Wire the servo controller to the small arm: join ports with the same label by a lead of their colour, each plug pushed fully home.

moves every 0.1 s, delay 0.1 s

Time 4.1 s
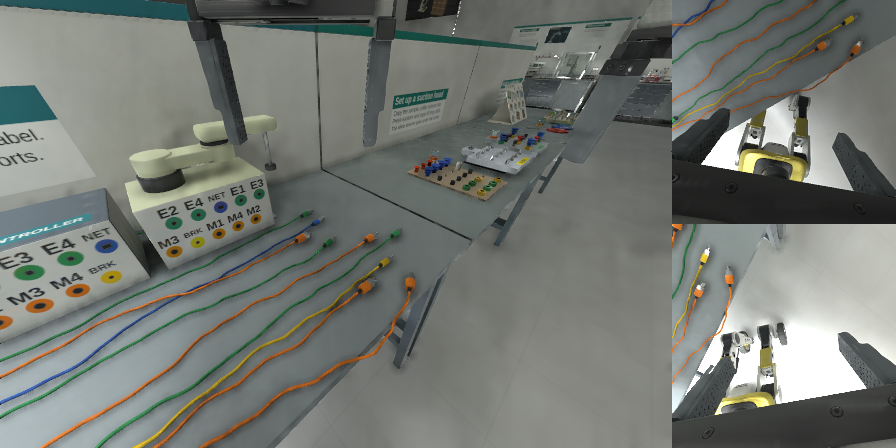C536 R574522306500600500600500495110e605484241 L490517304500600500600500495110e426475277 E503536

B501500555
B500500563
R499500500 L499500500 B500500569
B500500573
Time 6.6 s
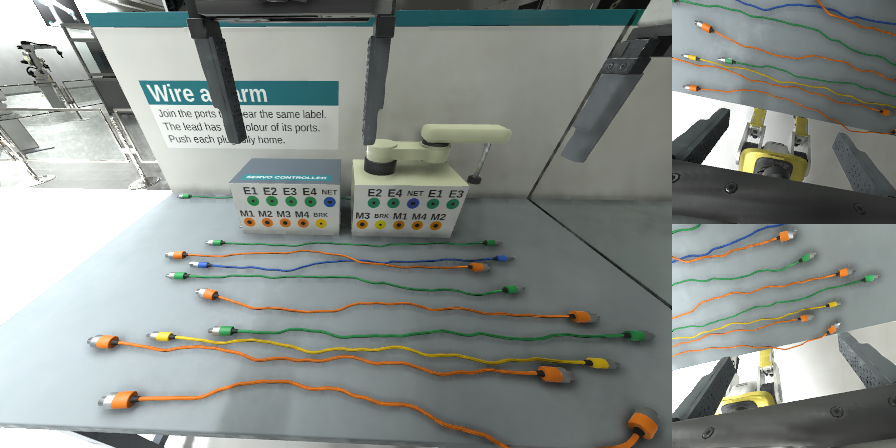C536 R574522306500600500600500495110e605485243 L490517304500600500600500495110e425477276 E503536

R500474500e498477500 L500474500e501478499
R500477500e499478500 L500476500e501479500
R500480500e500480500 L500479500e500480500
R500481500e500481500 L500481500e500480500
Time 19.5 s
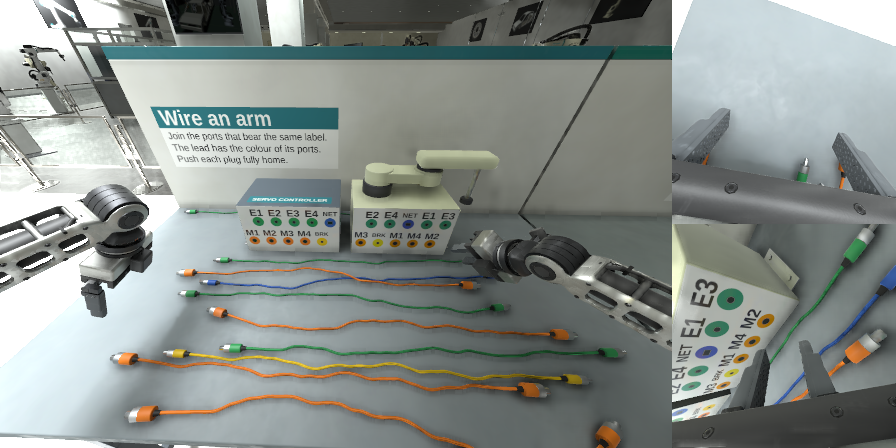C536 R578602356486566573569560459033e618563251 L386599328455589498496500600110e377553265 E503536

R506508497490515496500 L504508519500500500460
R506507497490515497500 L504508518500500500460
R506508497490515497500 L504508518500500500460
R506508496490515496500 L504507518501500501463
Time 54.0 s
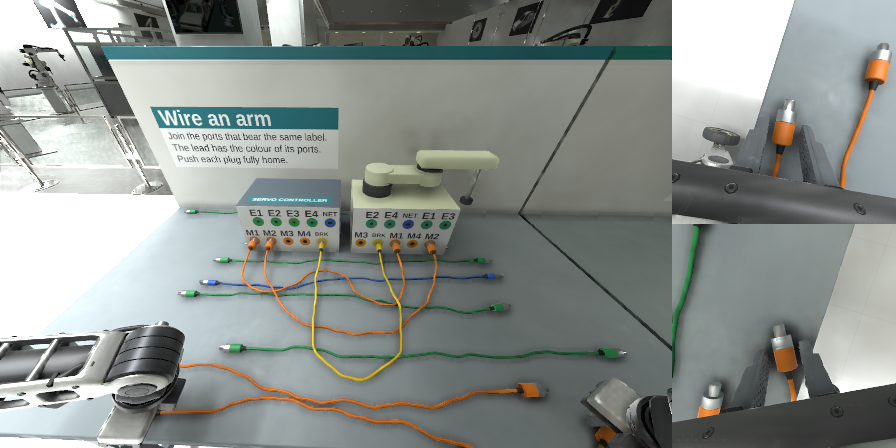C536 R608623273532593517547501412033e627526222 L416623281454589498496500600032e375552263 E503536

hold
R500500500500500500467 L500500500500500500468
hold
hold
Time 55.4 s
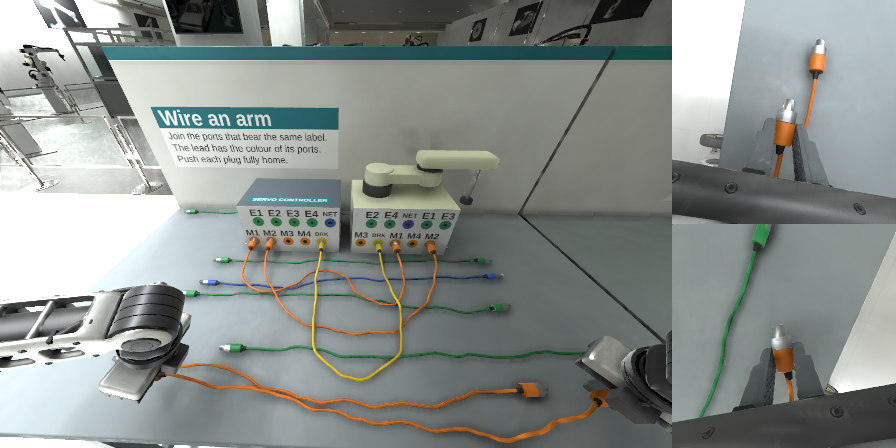C536 R607612286530593521556500417020e627526222 L418611294455589507515500599019e376549266 E503536

R493487546501487500500 L509488544500519500500
R492488546501487500500 L510489543501519500500e507493515
R491489545501487499500 L512489543501520500500
R487490544500487499500 L515490542500520500500
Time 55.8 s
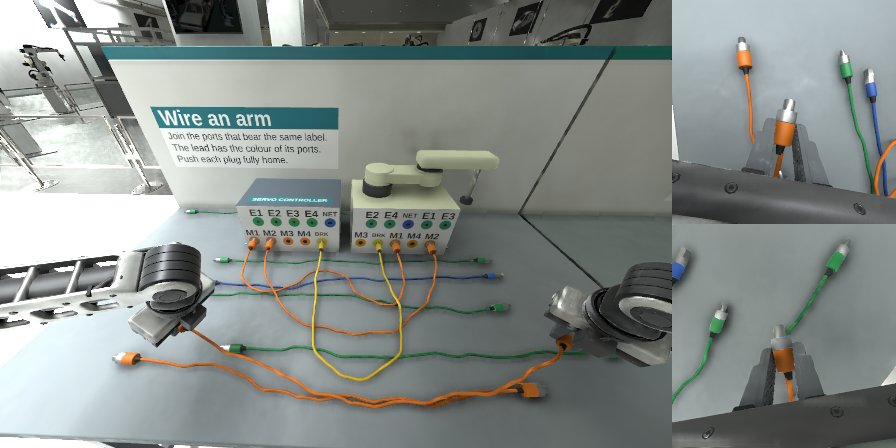C536 R604606306525593526571501430020e628540231 L422606313458589520543500590019e380547273 E503536

R483491543500487500500e491527534 L519491541500520500500
R479493541501487500500 L524494539501519500500
R475496539501488500500 L528496536501519500500
R470499536501488500500 L531499533501520500500
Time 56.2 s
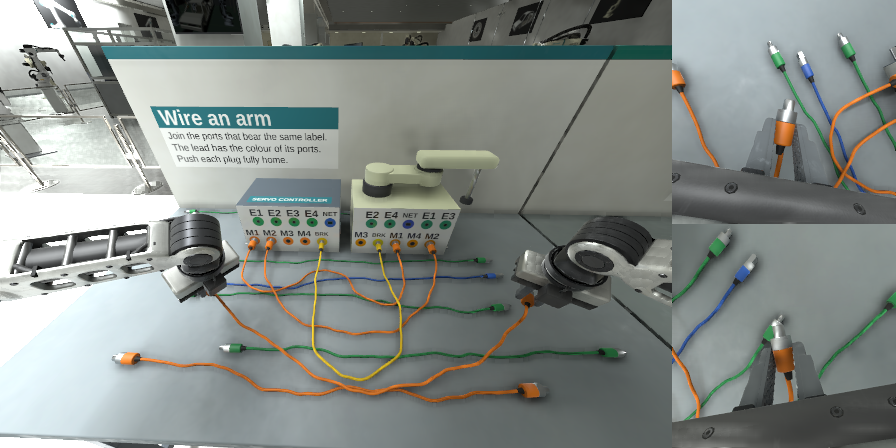C536 R597602324520593531584501445020e624552246 L430602331466589531567500574019e385546281 E503536

R466500533501487500500 L534501529500520500500e519498520
R463502528500487499500 L538503525500519500500
R461504526500488500500 L540504522501519500500
R459506523501488500500 L541507520500520500500
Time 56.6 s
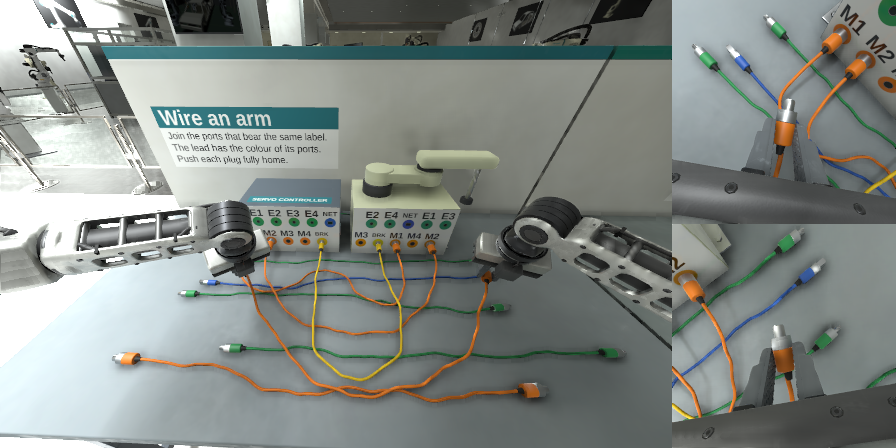C536 R583602339514593534592500462020e615560261 L446602344476588540586500551019e394546290 E503536

R459506522501487500500 L541507519500520500500
R461508524501487500500 L540508520500519499500
R465511528500487500500 L537510523501519499500e523503513
R472514533500487500500 L530514528501520500500e521502511
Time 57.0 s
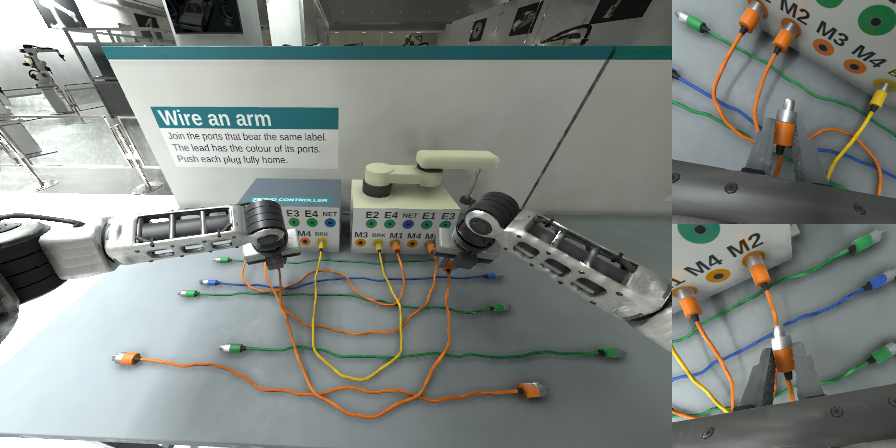C536 R565605350507593537598500480020e605565273 L463605353489588545597500524019e405549297 E503536

R481516536501489500500 L523516532500519500500
R490516532501493500500 L514516532500513500500
R497514526 L506514528501506499500
R500509519 L502510521
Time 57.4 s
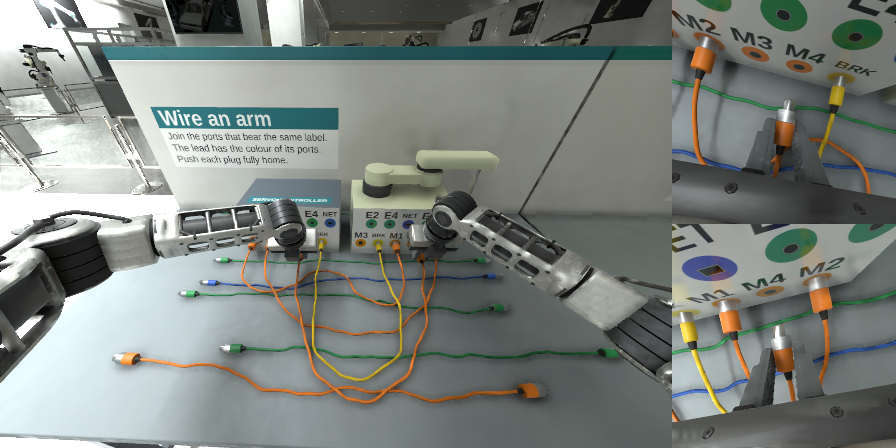C536 R556612364502593537600500496020e593567282 L474612366500588547600501498019e414551301 E503536

R501506512 L500507514500500500500
R501503505 L500504507
R501501501 L499501502
hold
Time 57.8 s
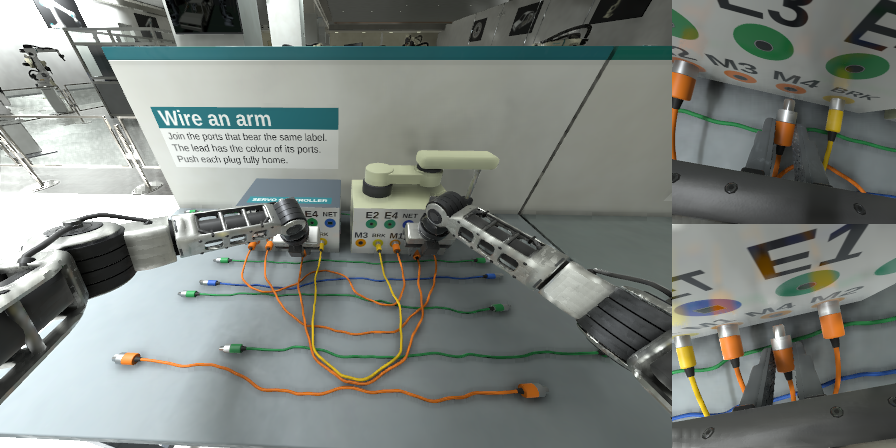C536 R556615370501593538600500496020e589567285 L475615372502588547600500496019e418553303 E503536

hold
R500500503 L499499504500501500500
R500500506499499500500 L498499507
R500499507 L499499507
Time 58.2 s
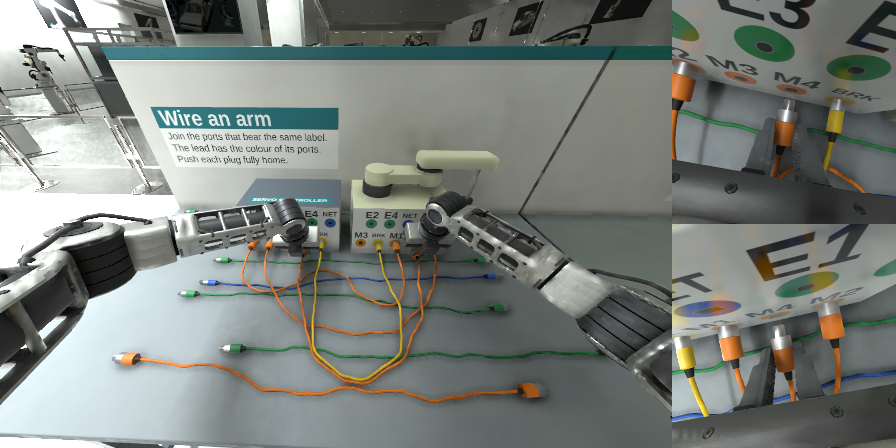C536 R557615370502593538600500496020e589567286 L474615373502588547600500496019e418553303 E503536

R500499506 L500499506
R501499505 L501499506
R501500506 L501500506
R500500508 L500500508
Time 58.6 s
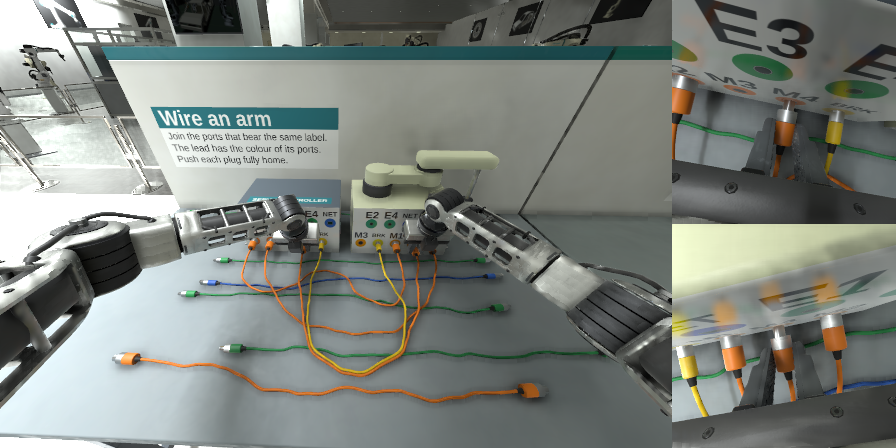C536 R557615373501593537600500497020e587566287 L474615376502588547600500495019e420553303 E503536

R500500510501500500500 L500500511
R500499511 L500499511501500500500
R500498512 L500499512
hold
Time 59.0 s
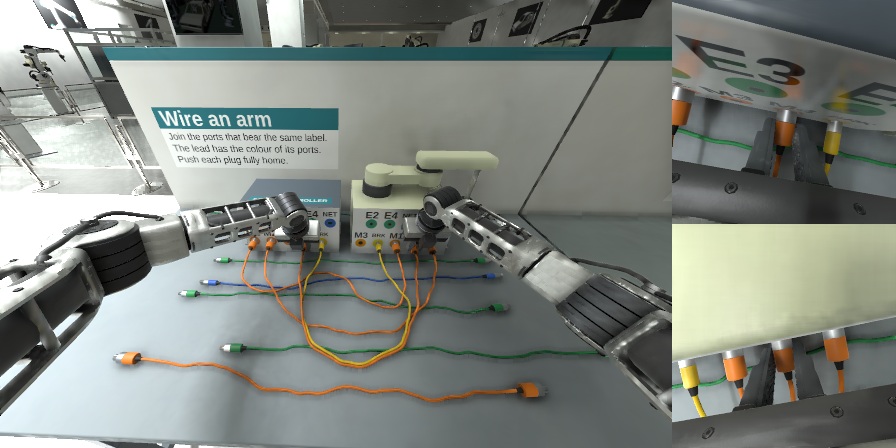C536 R557615376501593536600500497020e584565290 L474615379502589546600500495019e423553304 E503536

L500499510
hold
hold
hold
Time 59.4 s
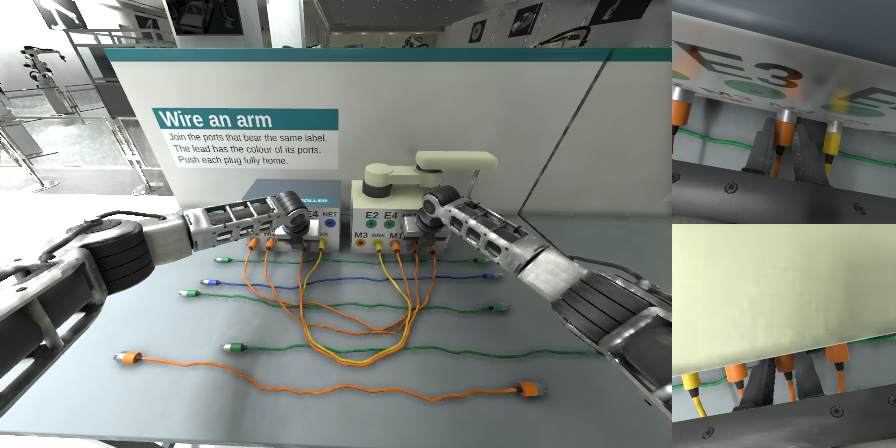C536 R557615377501594535600500497020e583565291 L475615379502589545600500495019e423553305 E503536

R500499506 L500500507
R500500503 L499500503
R500500501501500500500 L499500502502500500500
R500500501500500500513 L500500501500500500513
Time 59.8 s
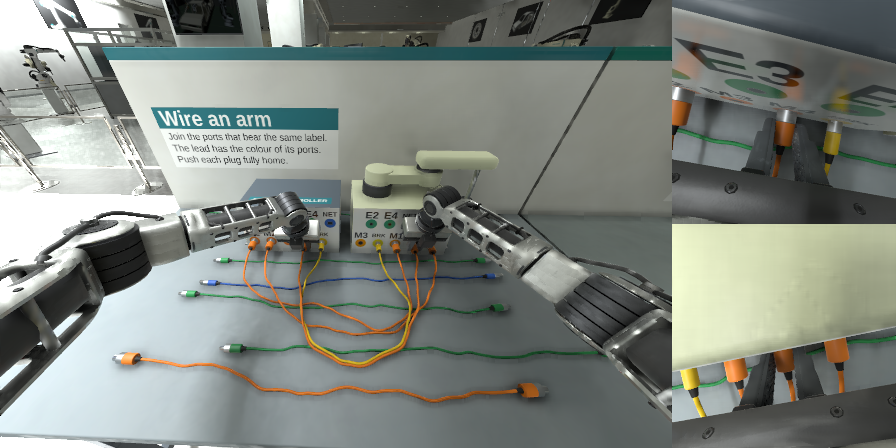C536 R557615376501593536600500497020e584565289 L474615378502589546600500495019e422553304 E503536

hold
R500500500
hold
hold
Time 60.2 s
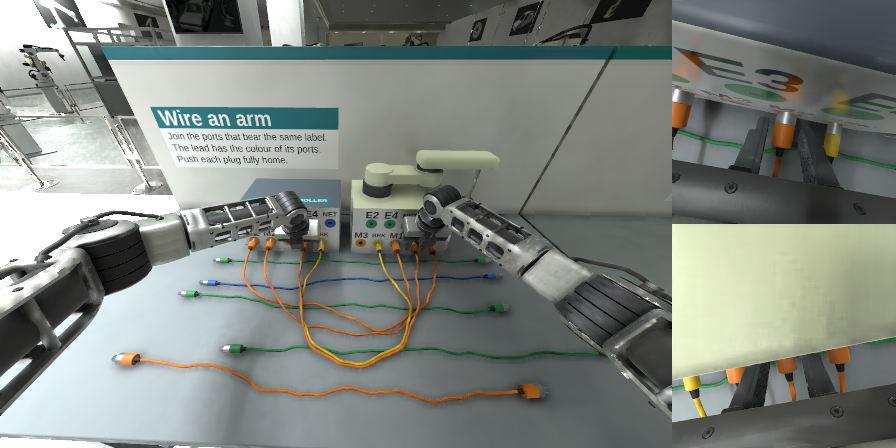C536 R557615376501593536600500497033e584565289 L474615379502589546600500495032e422553304 E503536

hold
hold
R500493493 L499493493e493493500
R500485485500501500500e516496493 L498485484
R501478476500504500500e522495490 L495476474500496500500
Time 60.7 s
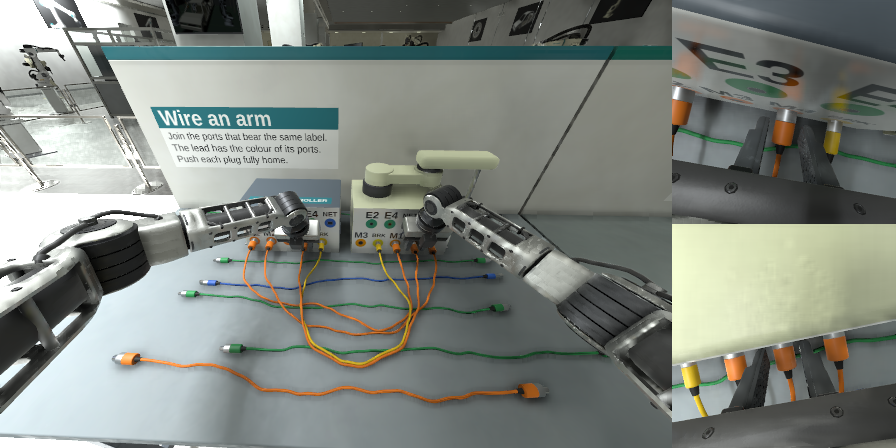C536 R557614374501593536600500497033e585565288 L474614377502589546600500495032e421552304 E503536

R502475469500508500500e523497487 L491473467500491500500
R505480467500513500500e521499486 L484478466500486500500
R508486467501517499500 L476485467499482500500
R510493467501518499500 L469494469499481500500
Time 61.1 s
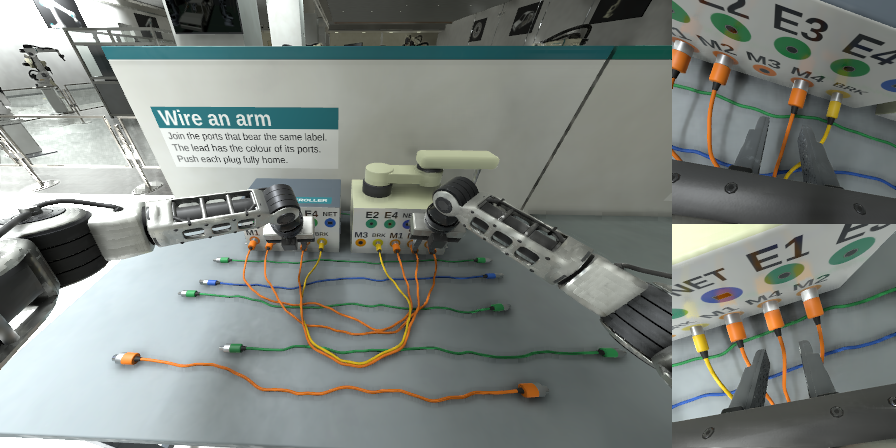C536 R558604362506593536599500485033e595563283 L470604365497589546600500507032e411546301 E503536

R512497467500518499500 L465499471500481500500
R514501467500518499500 L464503472500481500500
R515503467501518499500 L464504473499481500500
R516504467501518499500 L464503473499481500500
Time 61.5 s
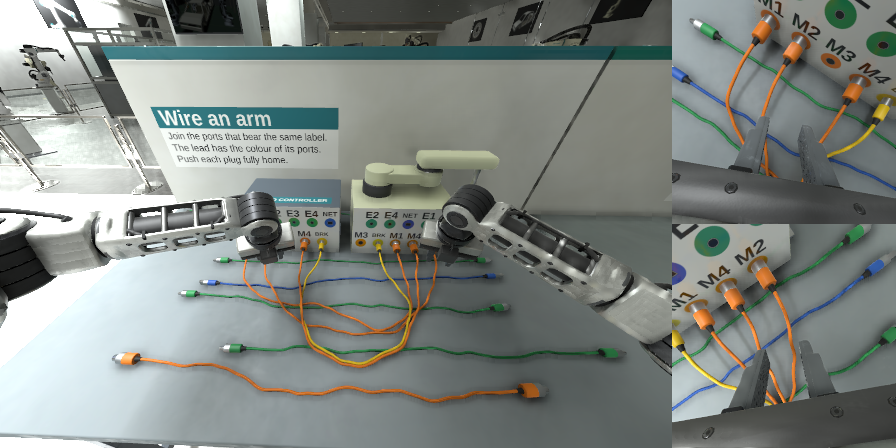C536 R563602348517592535591499459033e601565277 L456602352484589543594500535032e401547295 E503536

R515503467500518499500 L464503472500481500500e478498482
R514503467500518499500 L464503472500481500500
R514504466500518499500 L464503473499481501500
R515504466501518499500 L464503472499482501500
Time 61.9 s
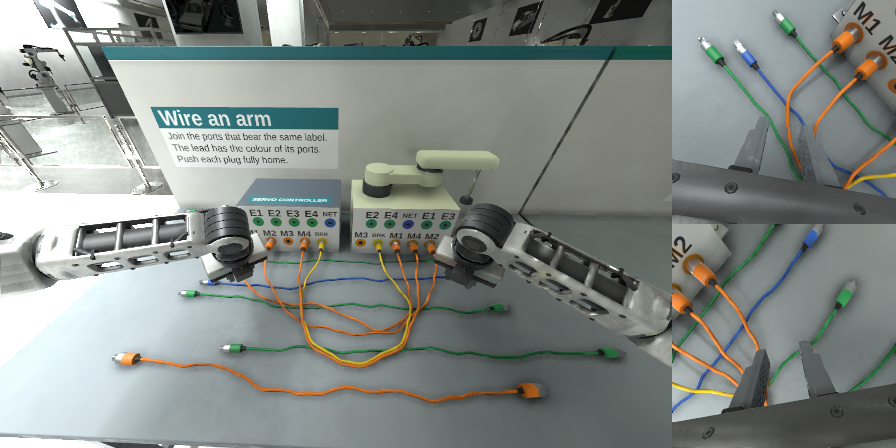C536 R569603333527592530577498436033e607567269 L440604340473589537580499560032e391546287 E503536

R515503467501518499500e512498484 L465503472500482500500
R514503467501518499500e513491487 L465503472500481500500
R514504466500518499500e513490486 L465503472500481500500
R514505467500518499500e513488486 L465504472500481500500
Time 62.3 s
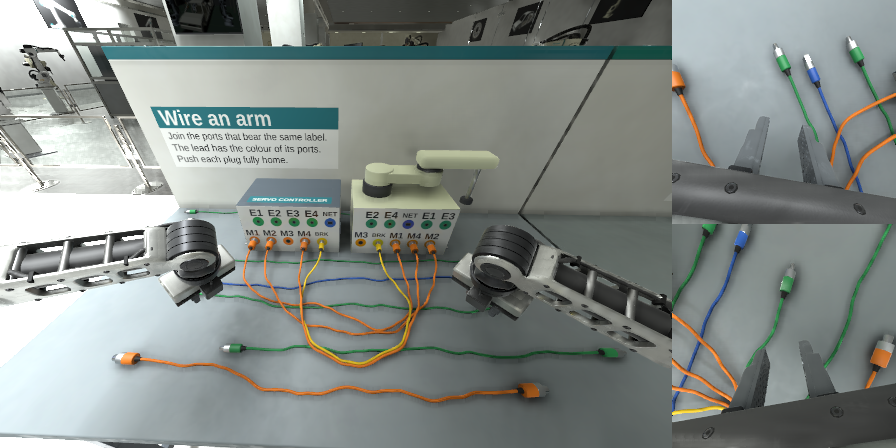C536 R575605318535591523557499418033e612566262 L424605327463589528560500580032e382546277 E503536

R514507467501519499500e512490485 L465505472499481500500
R514509467501519499500e510495483 L466507472499482500500
R513511467500518499500e509498482 L467510472500482500500
R513512468500518499500 L467513473500481500500
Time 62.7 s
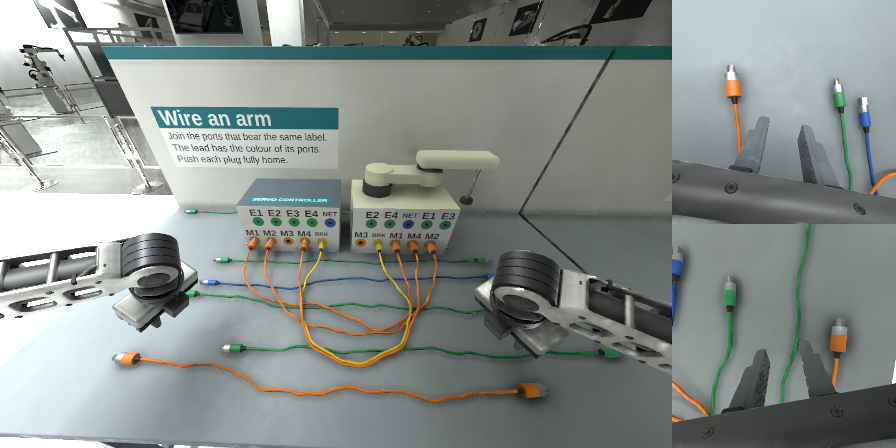C536 R582608304542590513532500405033e617562255 L409607315457589516535500594032e375544265 E503536

R512513469501517499500 L469515474500482500500
R510511475501514499500 L475513479500486500500
R507508482500510499500 L482509485500490500500
R503504491500506500500 L491505493499494500500
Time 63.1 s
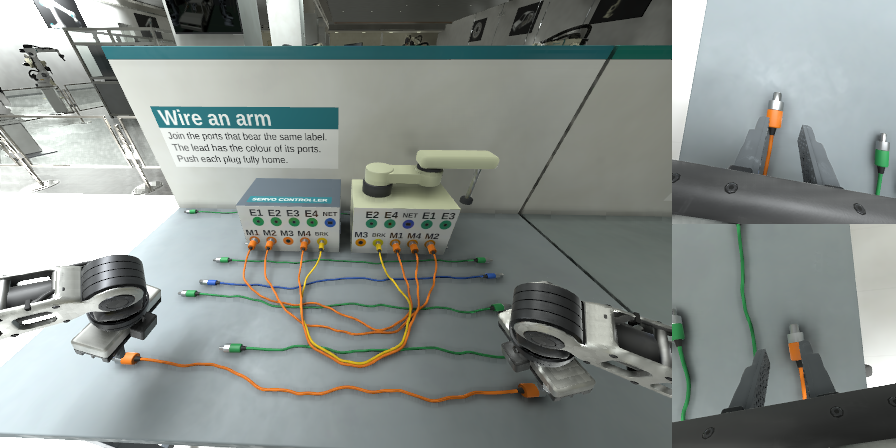C536 R587613291545589504508500400033e621561247 L396613304455589505510499599032e371542254 E503536

R501502498500502500500
L500500500
R500500500
R499500500 L500500500
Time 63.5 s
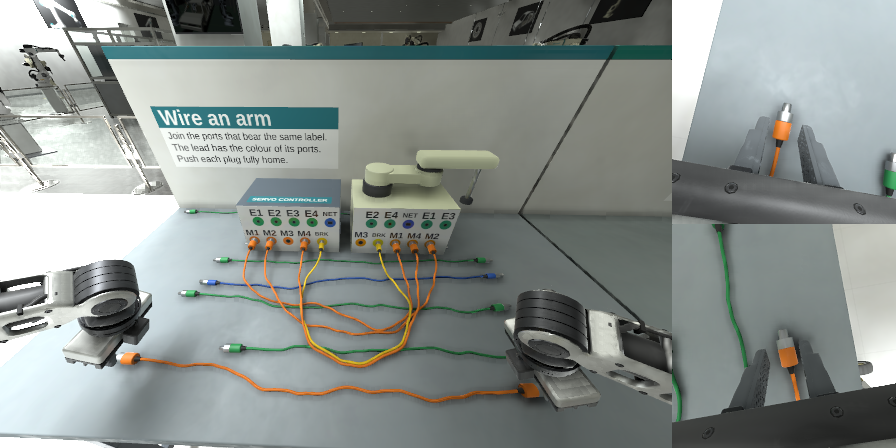C536 R588614288546589501502500400033e621561246 L393614302455589502505500600032e370542253 E503536

R499505500500499500500 L499505501
R500511500500498500500 L499511502
R500515500 L499515502500501500500
R500516500500499500500 L499516501
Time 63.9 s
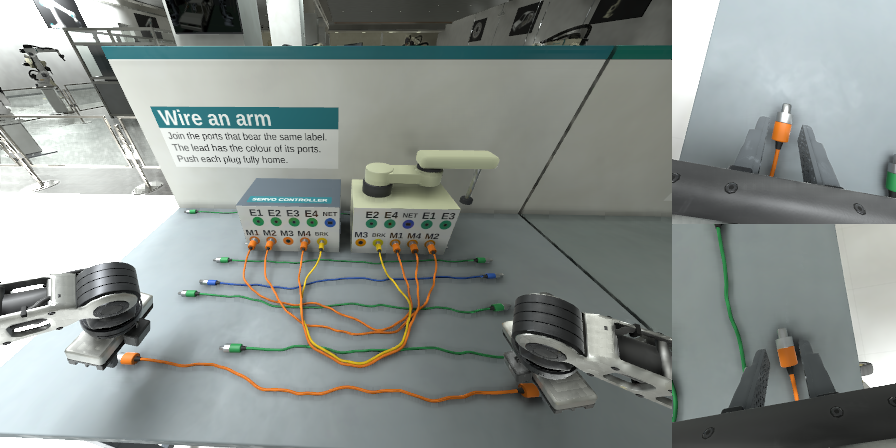C536 R587616288546589502504500400033e621562245 L393617303455589502505500600032e370542253 E503536

R500514500 L499514500
R500510500 L500510500
R500506500 L501506500
R500503500 L500503500
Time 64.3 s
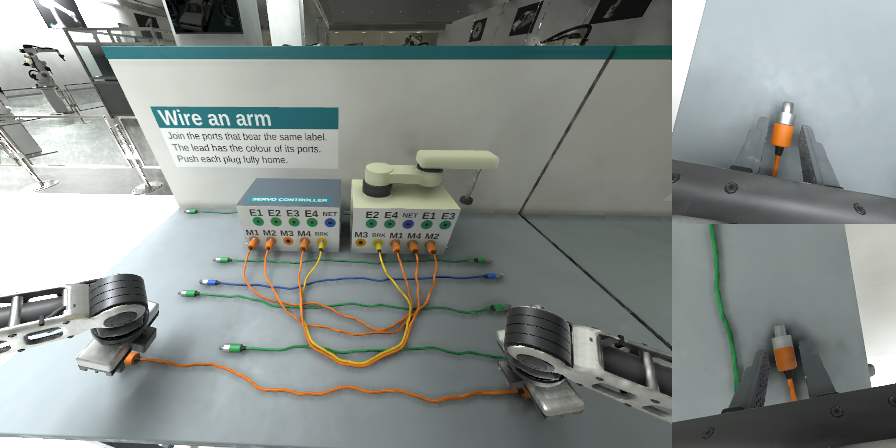C536 R587622288546589502505500400033e620564245 L393622303455589502506500600032e371544255 E503536

hold
hold
R500500500500500500467 L500500500500500500468
hold
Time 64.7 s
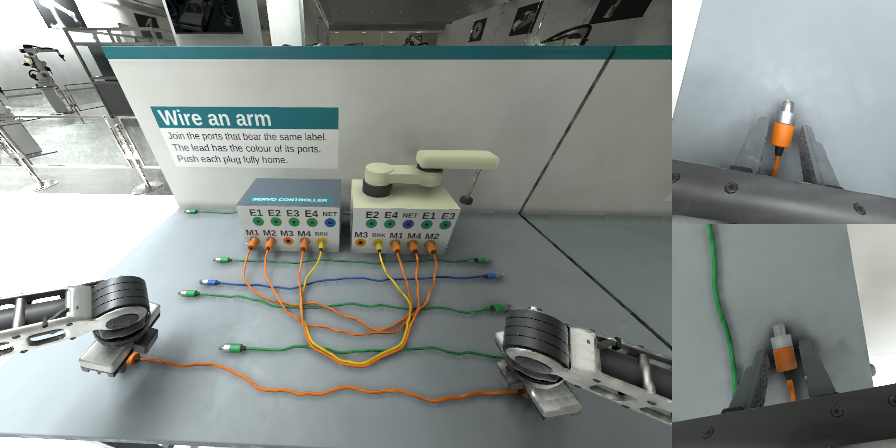C536 R587623288546589502505500400033e620564245 L393623303455589502506500600032e371544255 E503536

hold
hold
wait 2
R500492505 L500491504
R500482511500499500500 L501481510500501500500
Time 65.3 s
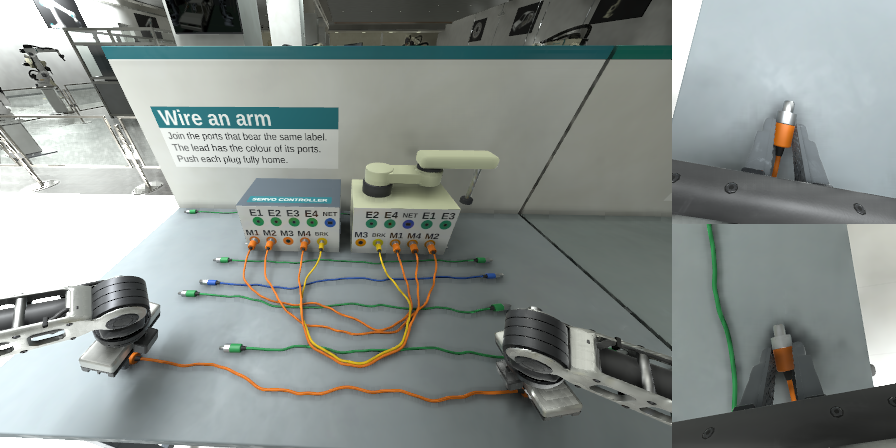C536 R587623288546589502505500400019e620564245 L393623303455589502506500600019e371544255 E503536

R498473521500493500500 L503473519500507500500
R496470530500487500500 L505471526500514500500
R493474537500483500500e495496520 L508475532501518500500
R491480542500482500500e492498523 L510480536501518501500e505497516
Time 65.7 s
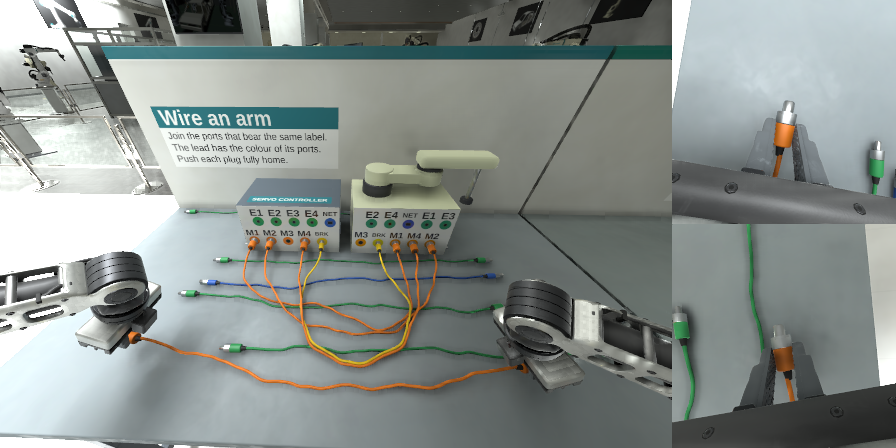C536 R587613297545589507515500401019e619563249 L394613311456589507517500599019e371543256 E503536

R489484544500482500500e489501524 L512483538500518501500
R487486544501482500500e488501524 L514485538500518500500
R483487542501482500500e487500525 L517488537500519500500
R479489540501483500500 L521489536501519500500
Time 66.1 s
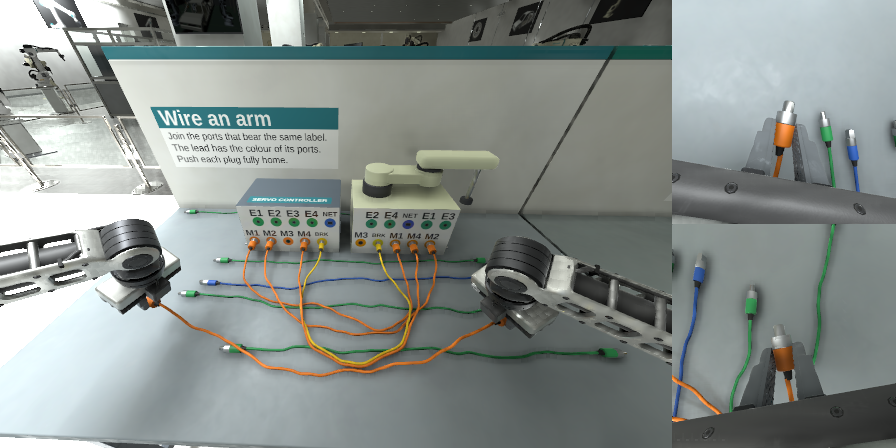C536 R582605316542589519541500409019e615562260 L399605326459589519543500590019e374542264 E503536

R473492538500483500500 L527491533501518500500
R468494535500482500500 L531494529500518500500
R463497530501482500500 L534497525500518500500
R461499526501482500500 L537500521501518500500
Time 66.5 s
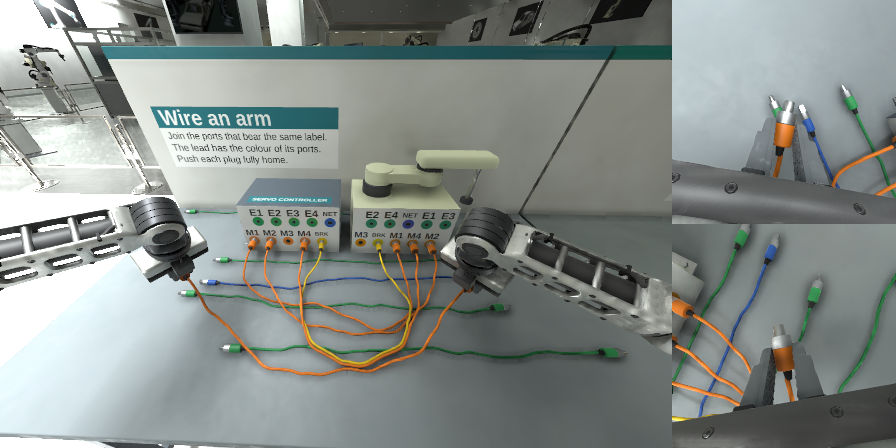C536 R571601332535589529563500423019e607563272 L411601341466589530566500575019e379543273 E503536

R459501523501482500500 L539502518501519500500e514501519
R457503520500482500500 L540503515500519500500e515500519
R455504518500483500500 L541504513500518500500
R455505516501483500500e477500517 L541505512500518500500
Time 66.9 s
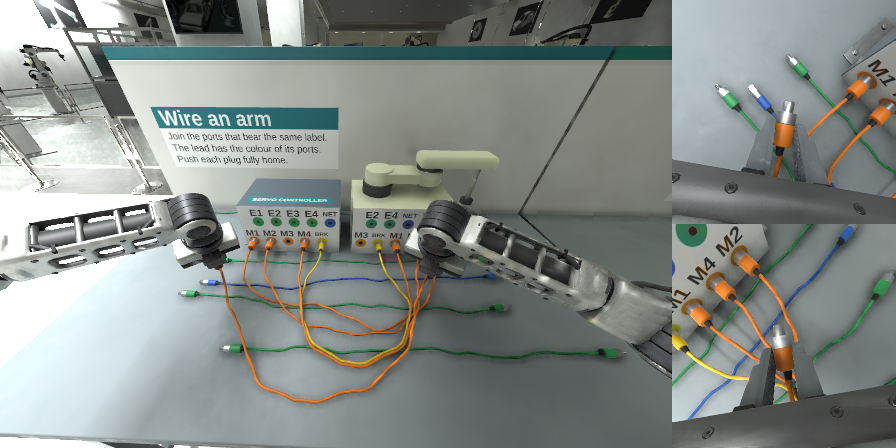C536 R553602343527589538582500443019e597565281 L427602349475589539585500553019e386544282 E503536

R455505515501482500500 L541505511500518500500
R455505515500482500500 L541506511500518499500
R456506517500482500500 L540508514500518499500
R459509521500482501500 L537509518500518500500
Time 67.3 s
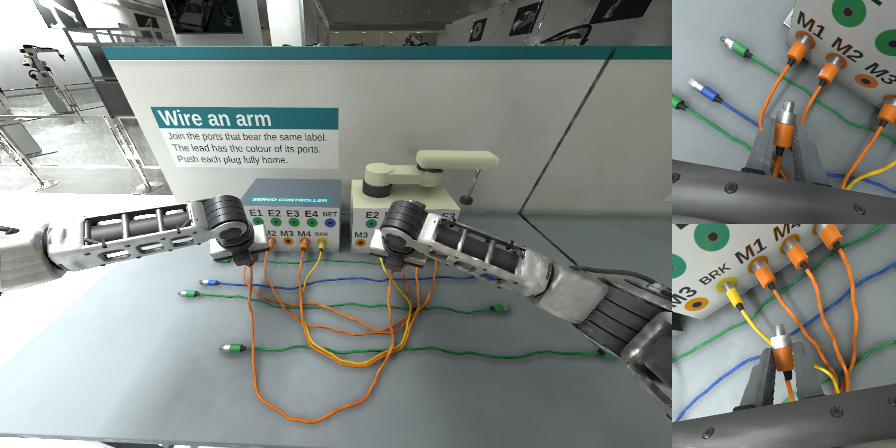C536 R533604350516588544594500466019e585565289 L446604354487589544596500529019e393547290 E503536

R467513527500483501500 L530512524500519500500e519502514
R476516532501484500500 L523515528501518500500
R487516532501489500500 L514515529501512500500
R495514528500495501500 L506515526500505500500
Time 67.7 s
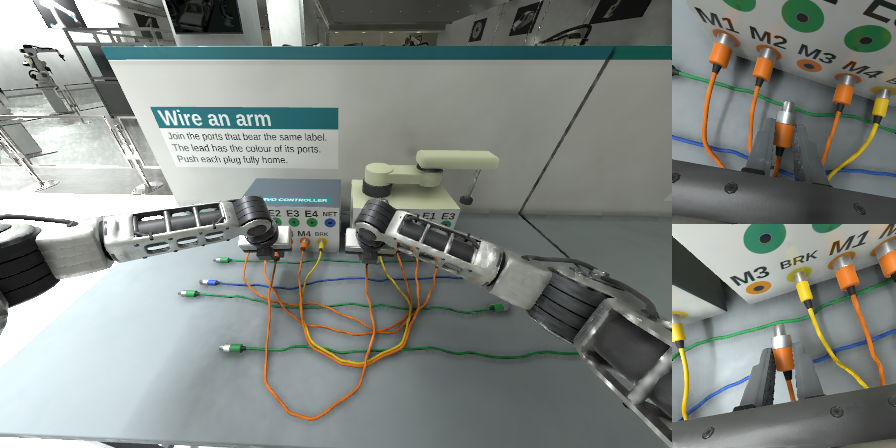C536 R518609362504588547600500491019e574565293 L459609364499589546600500501019e403549296 E503536

R500510520500498501500 L502511521
R501506513 L500507513
R502503507 L500503506
hold
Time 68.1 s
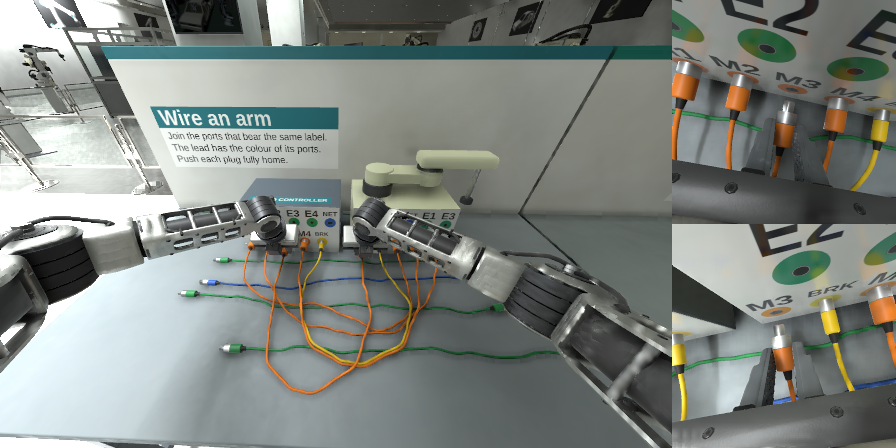C536 R517614371501588547600500497019e568565295 L461615373501589546600500497019e409551299 E503536

hold
R500500499
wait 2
R500500503 L500499503500501500500
R500500506500499500500 L500499506500502500500
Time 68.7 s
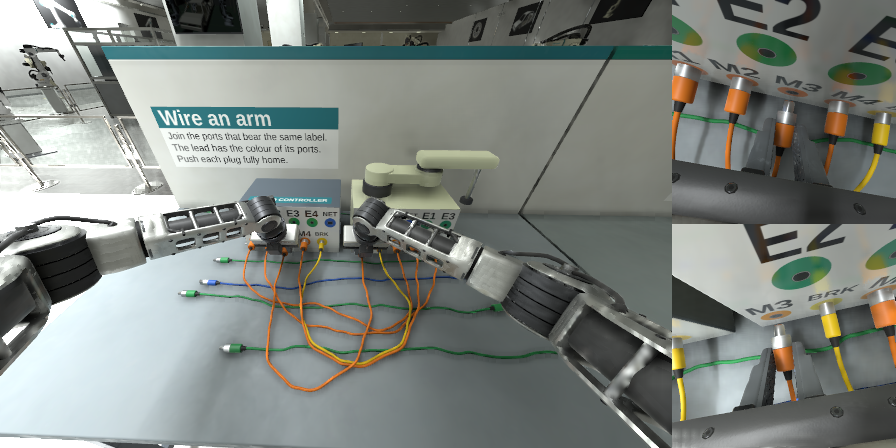C536 R517614371501588547600500497019e568565295 L461615374501589546600500497019e409552299 E503536

R500499506 L501499507
R500500505 L501500506
R500500505 L501500505
R500500506 L500500505
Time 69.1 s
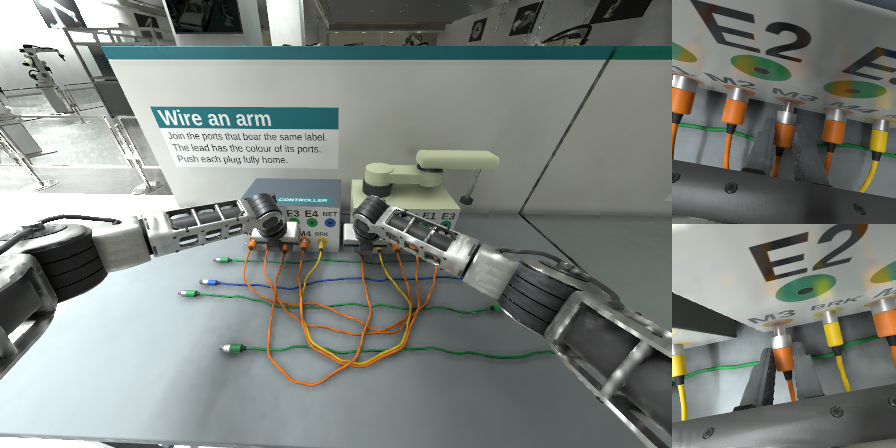C536 R517615374501588547600500497019e566564295 L461615376502589546600500495019e411552300 E503536

R500499508 L500500508
R500499510 L500500511
R500499511 L500499511
R500498511 L500499511
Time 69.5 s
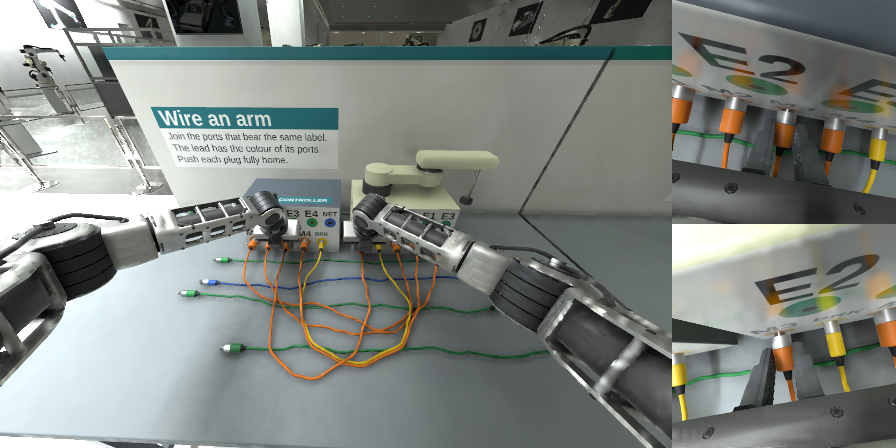C536 R517615377501589546600500497019e564564297 L461615379502589546600500495019e413552301 E503536

R500498509 L500499510
hold
hold
R500499505e503497501 L500500506
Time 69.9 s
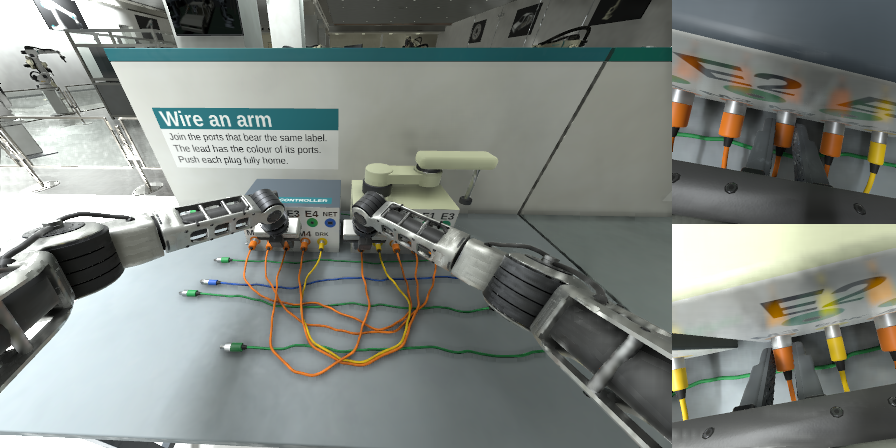C536 R517615378501589545600500497019e562563298 L461615380502589545600500495019e415552302 E503536

R500500502 L500500503
R500500501501499500500 L500500501
R500500501500499500513 L500500501500500500513
hold
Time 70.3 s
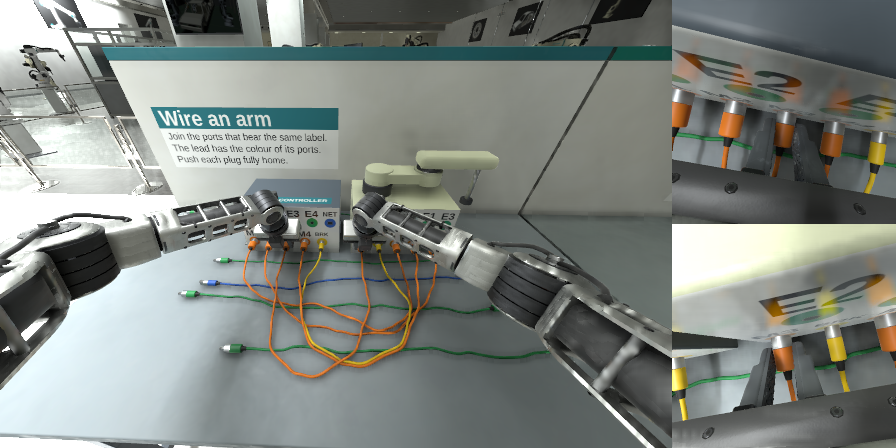C536 R517615377501589546600500498019e563563297 L461615379502589545600500495019e413552301 E503536

R500500500500500500500 L500500501
hold
R500500500
hold
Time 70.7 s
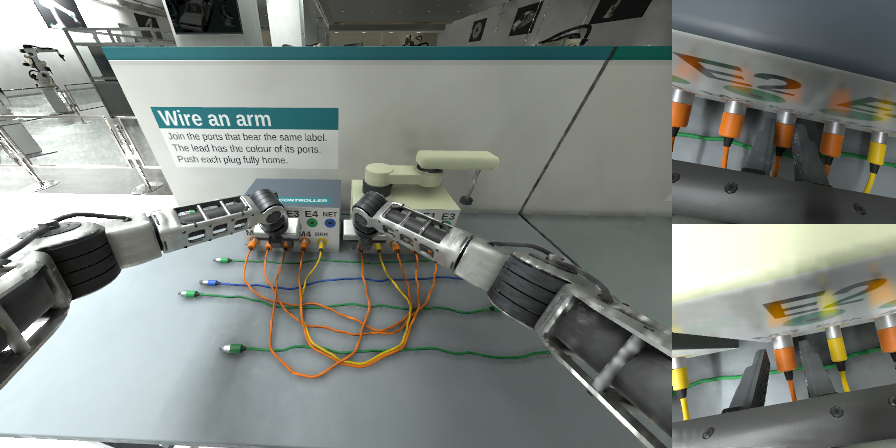C536 R517614377501589546600500498032e563562297 L461615379502589545600500495019e414552301 E503536

hold
hold
R500493493 L499493492
R500485485500501500500 L499485485500499500500
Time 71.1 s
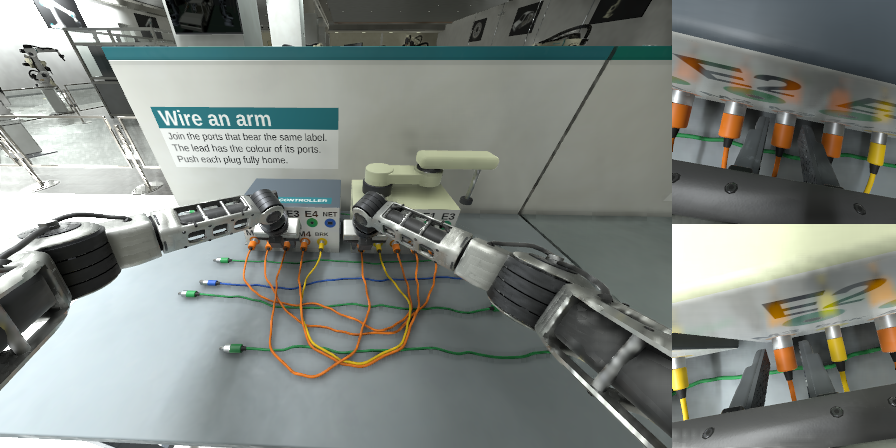C536 R517614377501589546600500498032e563562297 L461615379502589545600500495032e414552301 E503536

R504477476500504500500 L497479480500495500500e484488495
R509474472500508500500 L495479477500491500500e485488495
R520478476500513500500 L491483479500486500500e488492495
R530485482499517500494 L487488483500483500494e491494496
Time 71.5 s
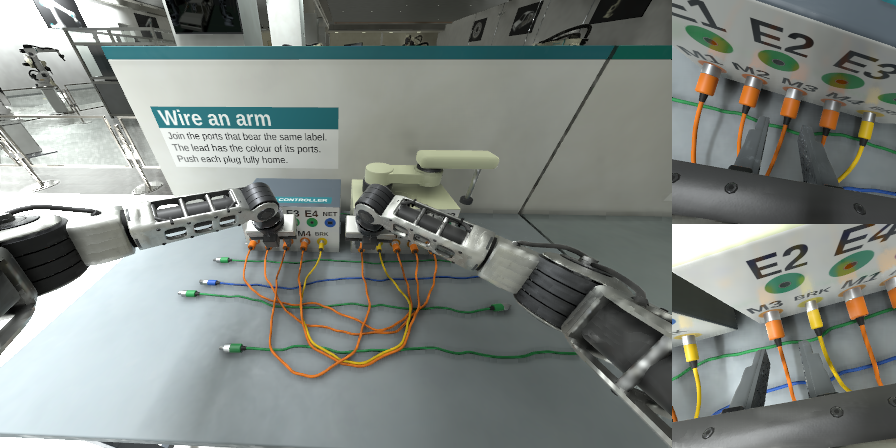C536 R520604367504589546599500489032e571562296 L460606370498589545600500505032e407548299 E503536

R537494490499518500500 L484493486500482500500
R540500495500518500500 L482496488500482500500
R540503497500518500500e517499493 L479499490500482500500
R540504498499518500500 L478501491499482500500
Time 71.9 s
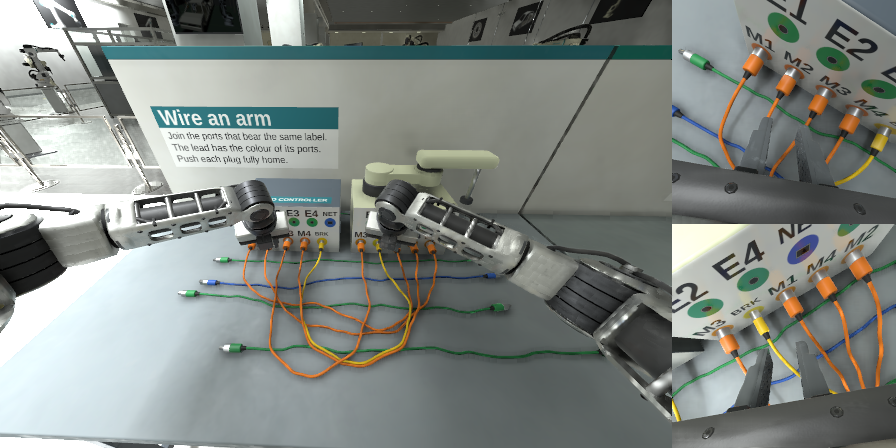C536 R536602362516589543593501463026e580562292 L452603364486589543595500532026e403546297 E503536

R540503498500518500500 L477503492499481500500
R541503497500518499500 L478504493500481500500
R541503498500518499500 L478504493500482500500
R540503498500518500500 L478505493500482500500
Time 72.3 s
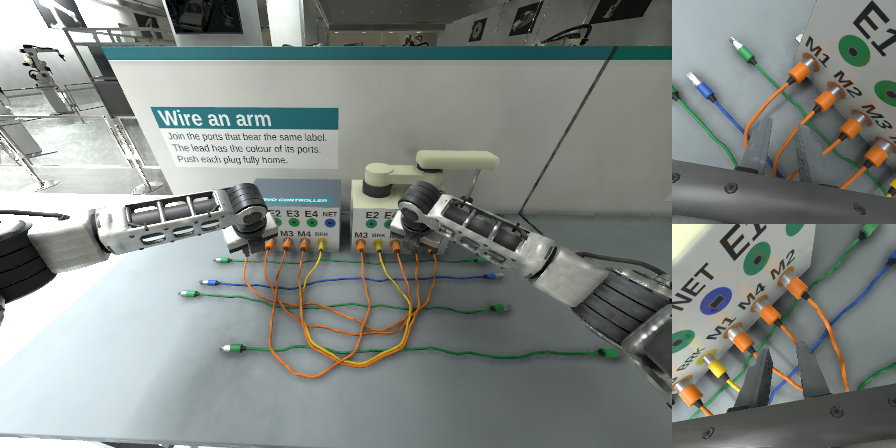C536 R554603361528589537580500439026e587562289 L442604361474589537582500557026e401547295 E503536

R540503497500518500500 L478506494500482500500
R540503497500518500500e512497494 L479506494500482500500
R540503497500518500500e511496495 L478506493500482501500e497500498
R539503497500518500500e509497495 L479506493500482501500
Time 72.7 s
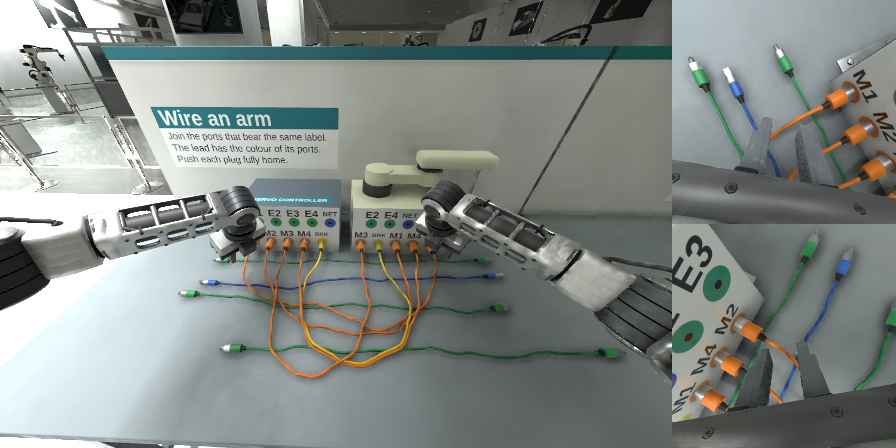C536 R572605360536589528560501420026e592562286 L433606358465589529564500577026e399548294 E503536

R539504497500518500500 L479506493500482500500
R539506497500518500500 L479508493500482500500
R538508497500518500500 L480508493500482500500
R538510497500518499500 L480509493500482500500
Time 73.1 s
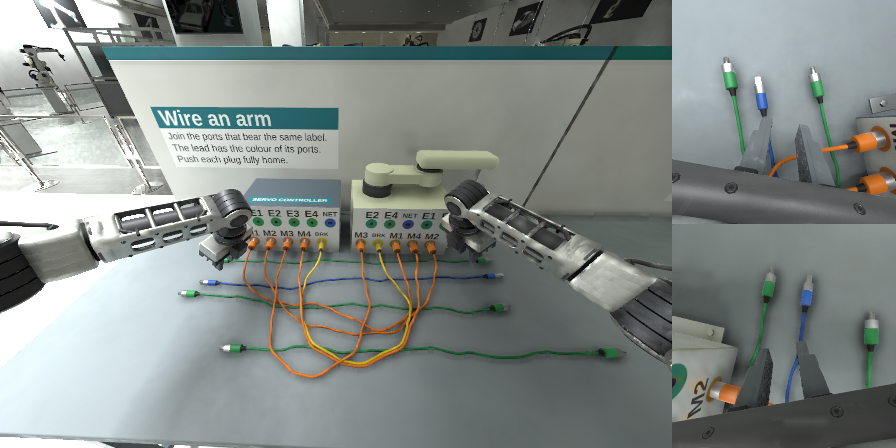C536 R589607358542589517536501407026e595561284 L424610355458589518540500592026e398549293 E503536

R537513497500517499500 L480509493500482500500
R535514496500517500500 L481509493500482500500
R528512497500514500500 L485507494500485500500
R519509498500510500500 L490504496500490500500
